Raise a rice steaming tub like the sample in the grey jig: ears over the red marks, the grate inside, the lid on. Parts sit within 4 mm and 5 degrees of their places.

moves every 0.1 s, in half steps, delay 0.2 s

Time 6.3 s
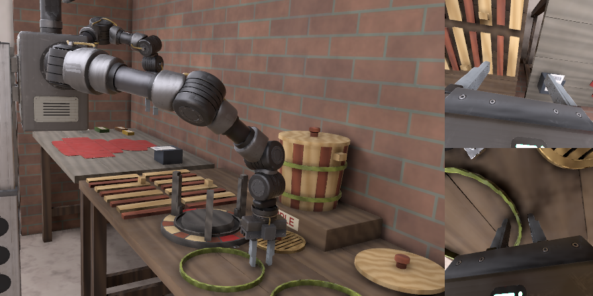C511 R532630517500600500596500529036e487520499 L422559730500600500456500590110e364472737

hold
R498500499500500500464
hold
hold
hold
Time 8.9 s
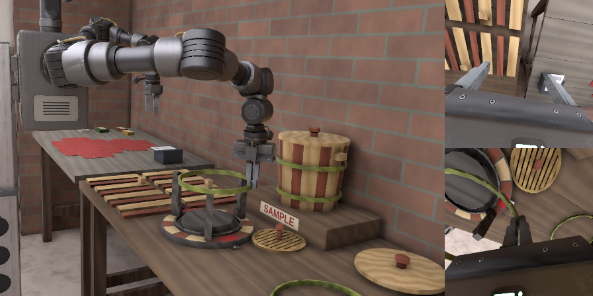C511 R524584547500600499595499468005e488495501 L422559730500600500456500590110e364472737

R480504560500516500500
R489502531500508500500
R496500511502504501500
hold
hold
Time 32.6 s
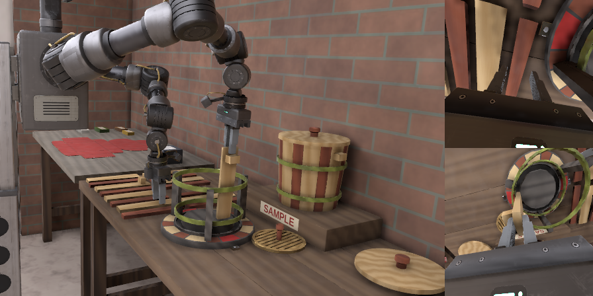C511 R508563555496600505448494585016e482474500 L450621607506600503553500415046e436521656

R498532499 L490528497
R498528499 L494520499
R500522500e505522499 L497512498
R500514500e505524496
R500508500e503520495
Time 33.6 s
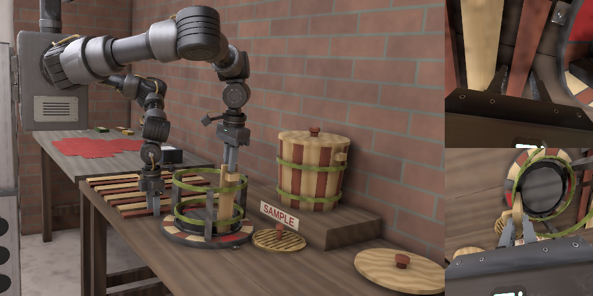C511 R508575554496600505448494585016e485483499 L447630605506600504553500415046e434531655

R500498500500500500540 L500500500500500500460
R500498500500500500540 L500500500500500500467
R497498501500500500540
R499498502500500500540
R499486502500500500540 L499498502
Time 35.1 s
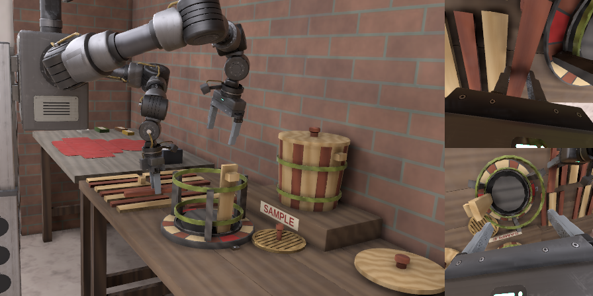C511 R499553579481596519442473577110e486474510 L448610611514599497538491408032e435516669

R460472615522490518500 L533422562486558457500
R456480618523490516500 L533422562490556454500
R457484616523490516500 L533422562494554452500
R461486609521492515500 L533420562496552449500
R466488596520492514500e509524556 L532420561498550445500
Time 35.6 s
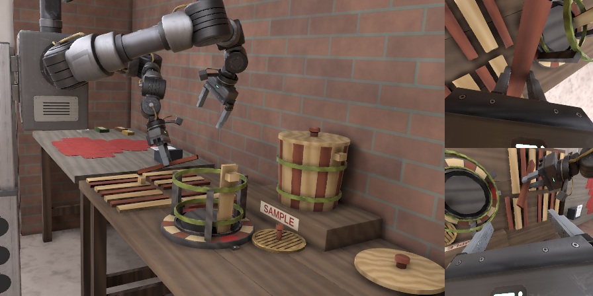C511 R489543609464587534442451565110e489476525 L457590627538587470482475405032e421507705

R474492571515494509500 L528426558498544448500
R484496542509498505500 L524434549501536452500
R494498518505500503500 L518450536503526464500e437510539
L511470521502516478500e463500523
L507486509500508488500
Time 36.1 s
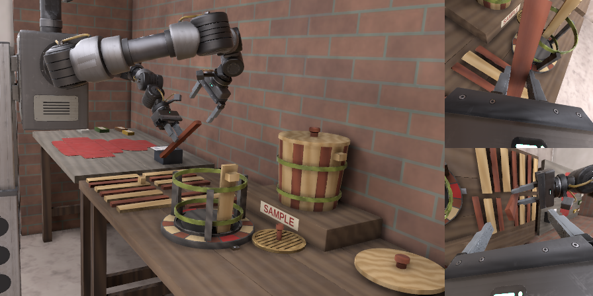C511 R481540631453577543444437553110e491481538 L465570642557564449438493422032e394510731

hold
hold
R497500501
R497502501500500500460
R495506504500500500460
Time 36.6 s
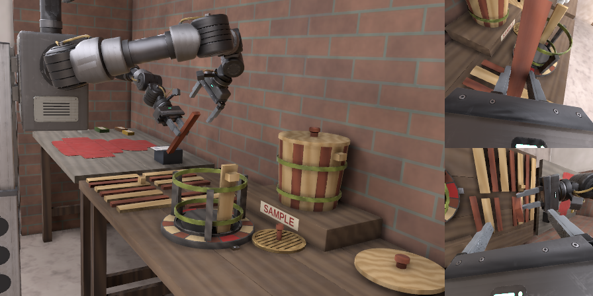C511 R481540631453576544444435552110e491482538 L466566645559558445432500427032e389511734

R490514508500500500460
R484526516499500497460
R478534522499500497460
R478532522500500500460
R483526518500500500460
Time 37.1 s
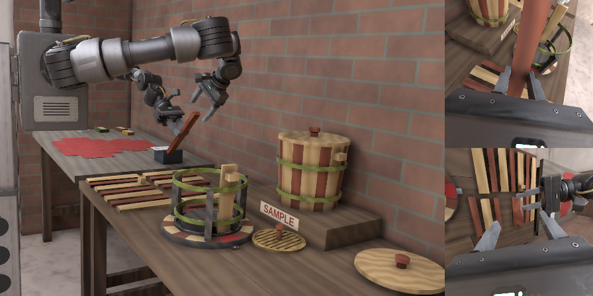C511 R479543633453577544444436552071e492484540 L466566645559559445432500427032e389511733

R489516510500500500460
R496506502501500498469
hold
R498500499500500500500
hold
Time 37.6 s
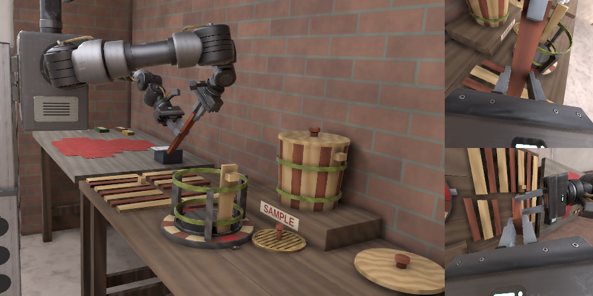C511 R475549637454577544443436552014e492488543 L466566645559559445432500427032e389511734

hold
R500500500
hold
hold
L498498499500500500530
L497496501
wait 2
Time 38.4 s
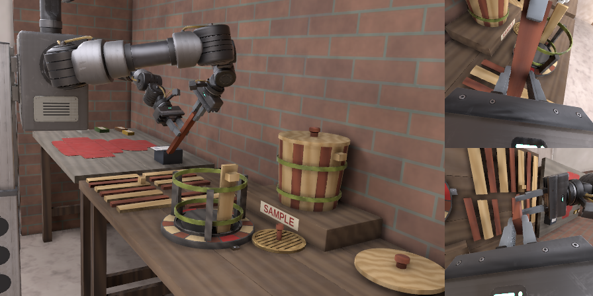C511 R475549637454577544444436552014e492488543 L466566645559559445432500427032e389510733

L499500502
R500498500501498498500 L496498502
R503494495503494495500 L490492508501498503500
R505490487503486490500 L486490515501494505500
R514484473508472479500e491458492 L497504512501482514500
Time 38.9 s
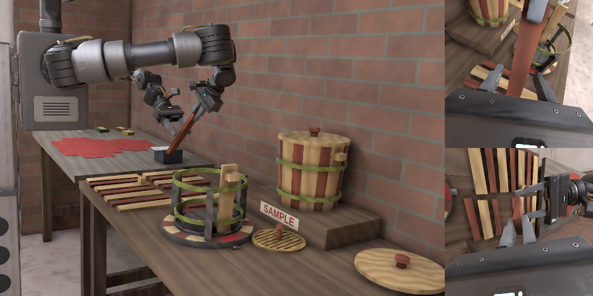C511 R475549637454577544443437552014e492488543 L466566646559559445432500427062e389510734

R520478463513458470500 L511522504501474522500
R526470453516448465500 L513520498501480517500
R529470447515442463500
R529470447515438460500 L500500500502498501500
R525472450513436462500 L502506501501496503500
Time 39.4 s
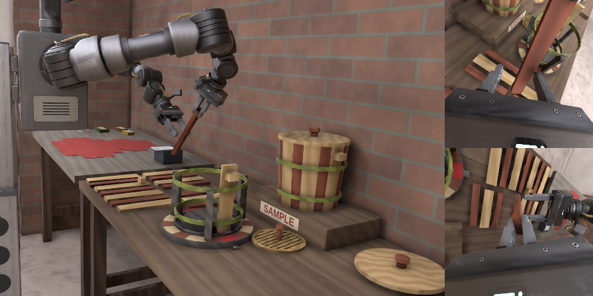C511 R479545629458583538420447527014e490478540 L466568648559566454443493418062e392506732

R525472450512436463500e473438486 L524536491501476517500
R531474448511434465500e470438484 L550570478505452531500
R534478446512434468500e471444485 L567586470506436536500
R535482441510432471500 L569588469508430533500
R531484444507432472500 L567588473510428527500
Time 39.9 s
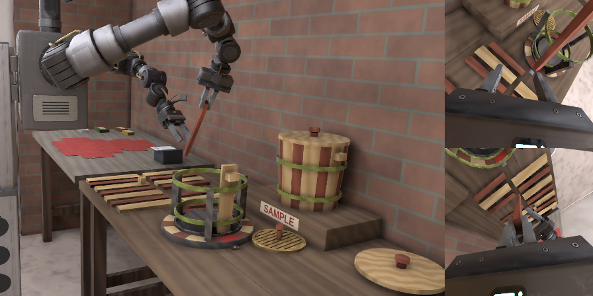C511 R486537616470591527407478470014e483461536 L471575646558574465460489409062e404505724

R527488446507430472500e483474485 L564586475511426521500
R529490447506428474500e490488482 L561584476513426513500
R533494445504428477500e498500480 L558584476514430508500
R535496441503428479500e500500481 L545582478512444503500
R535498441505428480500e500500477 L531572486509460501500
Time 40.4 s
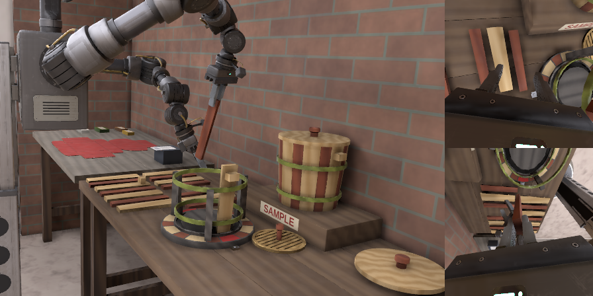C511 R495533601479596518441503420014e478453531 L488598639549587506524494403062e431512686

R532496442504426481500e495496476 L515556495505478499500
R531496444501426482500e497498477 L504534500
R534496443500426484500e493494480 L499518502501498498500
R537498441502426485500e492492479
R539502437501424487500e495500476
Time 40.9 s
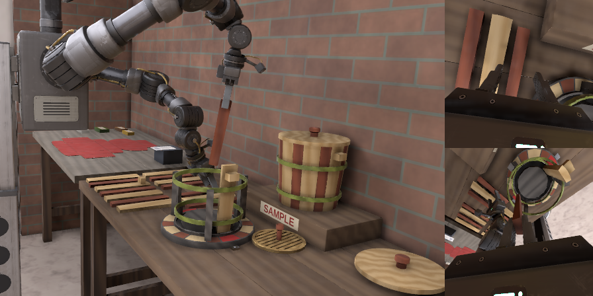C511 R504533586487599511503511401014e478453525 L495614636542587526552500415062e435525662

R539504435502426489500
R536508440501430491500
R533508448502438492500e503510476
R525508461500454496500e507514481
R517506475499472497500
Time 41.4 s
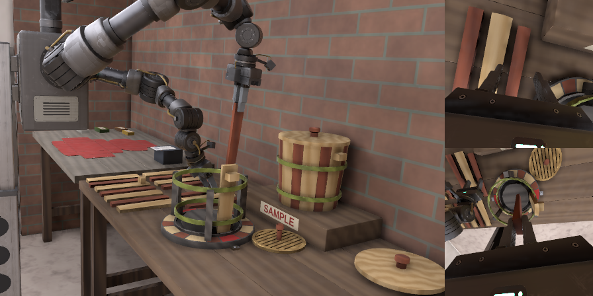C511 R514533569493600505564509424014e476452519 L496615636543586527553500415062e435526661

R507502488499486497500
hold
R497498501
hold
R500502500 L500500500500500500481
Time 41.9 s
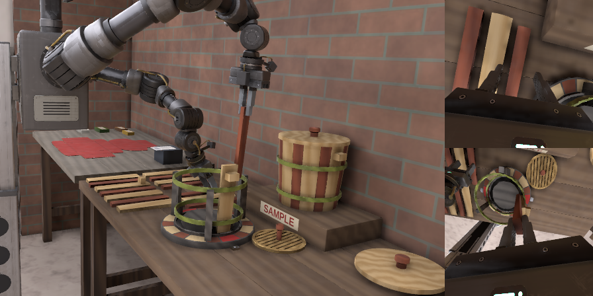C511 R517535563494600504581507442014e477454516 L496615636543586527553500415062e435526661

R500506500
R499514497
R496532495
R493552496e517536482
R495572497e526554483
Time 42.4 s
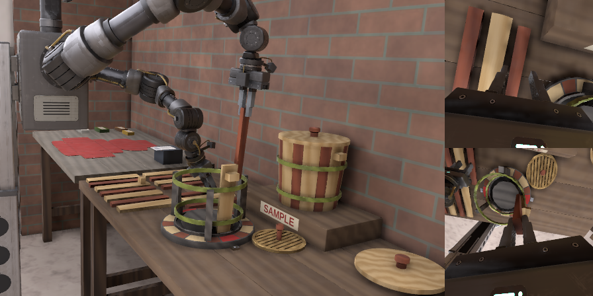C511 R517536563495600504581507441014e477455516 L496615636543586527553500415043e435526661

R498584496
R498588499 L500504500
R497582501e527560490 L496512500
R497568501e523556493 L492524498
R498554496 L490536497
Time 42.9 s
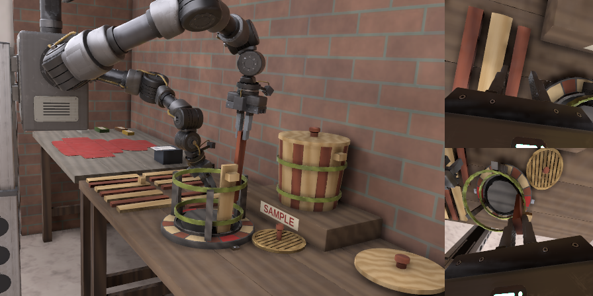C511 R517555562494600504581507441014e483467513 L496615636543586527553500415043e435526661

R499544497 L490542497
R499538497 L490542497
R499536497e510536494 L494536499
R499534497e509534493 L494530499
R499530497e506526497 L498520499
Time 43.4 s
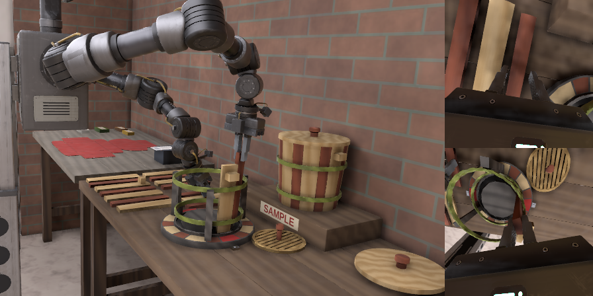C511 R516569562495600504581507441014e487477511 L494624635543586527553500415043e434532660

R498522499 L498512499
R497514501 L498504499
R499506502
hold
R500500500
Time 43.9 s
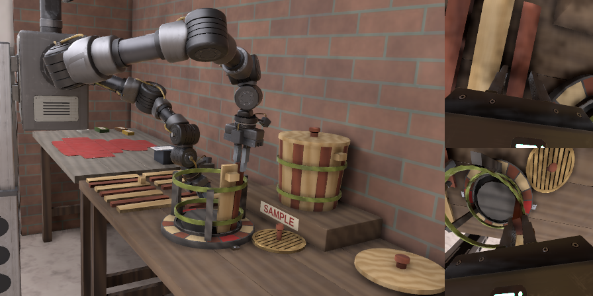C511 R516577561495600504581507441014e489483511 L493629635543587527553500415043e433535659

hold
hold
R500498500500500500540 L499500502500500500460
R500498500500500500540 L499500502500500500460
R499498502500500500540 L500500500500500500460
R497498501500500500540
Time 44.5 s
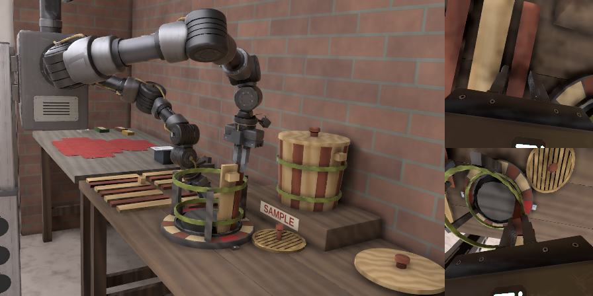C511 R516577561495600504581507441014e489484511 L493629635543587527553500415033e433535659

R498498499500500500540
R500496500500500500540
R498480503502500501540 L500498500
R494462510501500503532 L500494500
R484442530506502506500 L499482502
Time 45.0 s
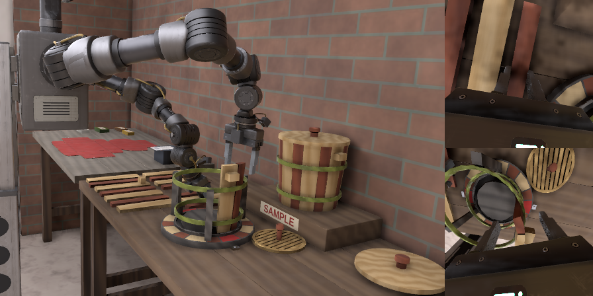C511 R516576561494600504581507441085e489483510 L493629635543586527553500415031e433535659

R473430554510502511500 L496466502
R458426579514504515500 L491444507498506499500
R447430597516506521500 L488426512495512497500
R443432608519506523500 L480420518490528494500
R444434611521506524500e502486540 L470422519486542489500e478432631
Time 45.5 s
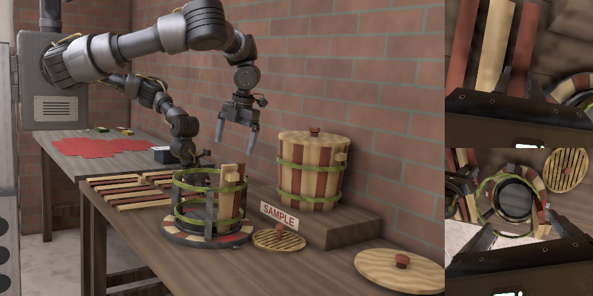C511 R509560574486598513578519441110e488477513 L492620635544586525550499413031e434531662

R442442614521506524500 L461426519481556482500e454436656
R438450617521506524500 L455430517479562476500
R437464618518504525500 L453432516482564468500
R439476619518504525500 L453430516483564462500
R442482617519506523500 L455428517486560457500
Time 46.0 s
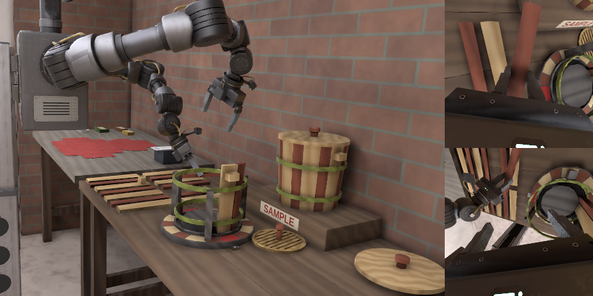C511 R494545604467589531568545442110e489475524 L483601640559580490508482402031e426515696

R447484606518506520500 L454426519487556451500
R461488574512504514500 L454426519489550444500
R475492546508502510500 L453424521490544438500
R489496522 L456428520490536438500
R497500505 L461436519492530442500
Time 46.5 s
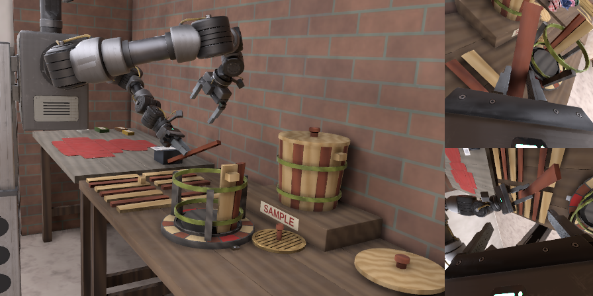C511 R481541629454578543557563447110e492483537 L471582644571549449452481414031e396519728

R501500498502500501500 L472454516495520457500e447520520
L482472510497512473500
L492486505499506486500
L497496501
hold
